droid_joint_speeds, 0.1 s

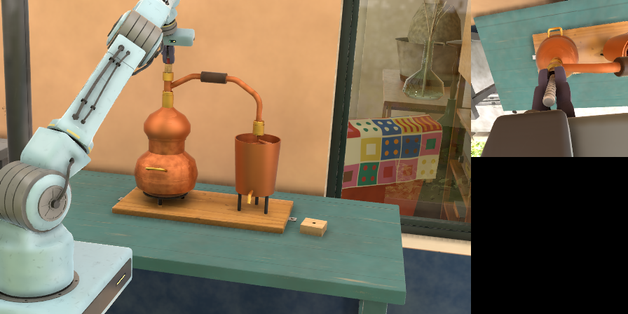R joints -67 46 51 47 -63 86 -17, 107 693 426, -3 45 -89, 100 7 1, 7. Torso joints 496. Camera 640 -1081 669, -18 95 -27, 98 20 5

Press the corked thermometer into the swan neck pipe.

[-0.03, -0.02, -0.01, -0.04, 0.00, 0.06, -0.03, 1.00, 0.001]
